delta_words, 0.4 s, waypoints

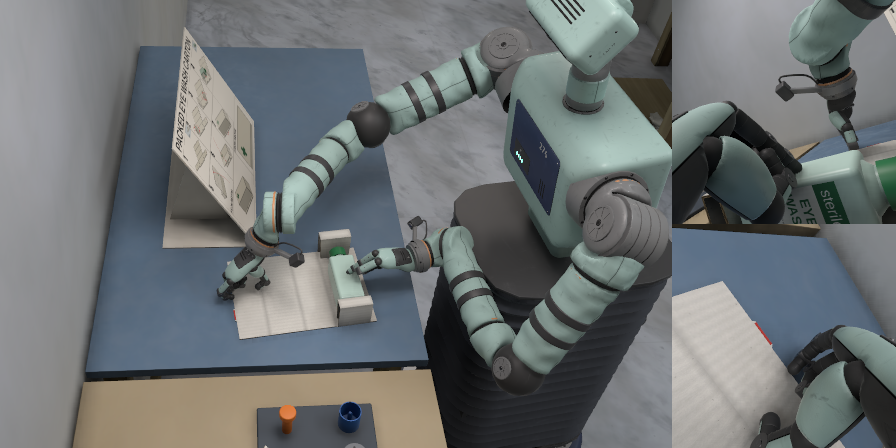R -94 1142 937, 13 99 5, -91 14 -38, 26, tips 13 13 90, 13 68 93, 5 36 62. L 113 1092 964, -80 60 -3, 49 68 55, 0, tips 17 -37 68, 15 -44 106, 5 -37 63. Base. Camera 1147, 5 71 71, 100 -7 0

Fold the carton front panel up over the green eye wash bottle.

R right 4 up 19 away 1 tipaway 0 close 2t500500500i501492498m500500500 L left 1 down 5 tipright 1i501513495m500501500 B500500500
